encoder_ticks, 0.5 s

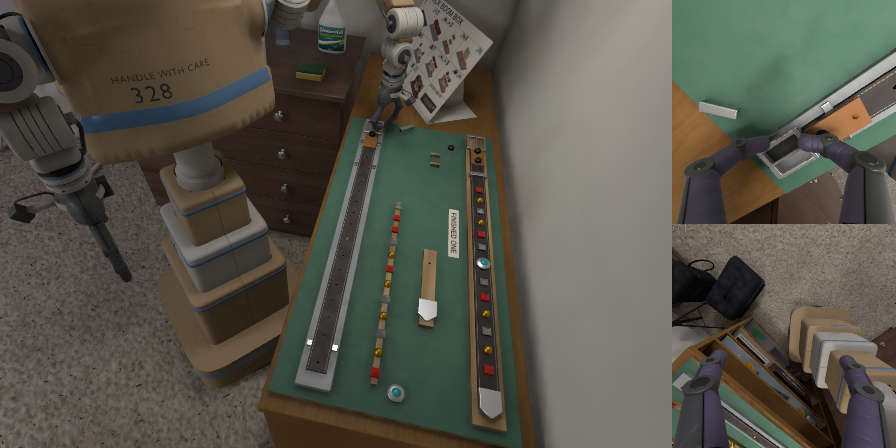R joints 129 35 -116 130 -68 21 3, 305 -234 216, 1 1 -100, -100 1 -1, 126, tips 0 -74 146, 0 74 147. L joints 57 112 -91 121 -55 -5 -164, 118 556 51, 0 0 -100, 16 -99 0, 28, tips 0 23 130, 0 -22 131. Torso joints 514. Base. Camera 842 -169 757, -51 40 -76, 57 82 4
3519,2445,728,3528,1279,2292,2080,126,0,-74,146,0,74,147,2696,3322,1013,3419,1417,1987,185,28,0,23,130,0,-22,131,514,0,0,2048

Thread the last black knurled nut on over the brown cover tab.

3517,2446,726,3522,1279,2292,2073,126,0,-74,146,0,74,147,2696,3319,1017,3420,1413,1985,190,28,0,23,130,0,-23,131,514,-15,16,2028
